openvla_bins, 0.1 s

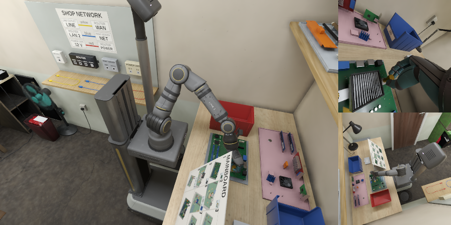R 311 260 825, 3 72 69, 31 65 -69, 12, tips 13 26 105, 21 50 105, 6 51 106. Base. Camera 839, -3 -72 -69

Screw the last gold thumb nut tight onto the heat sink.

128 128 128 129 153 152 0 128 132 127 128 127 128 128 128 127 128 128 128
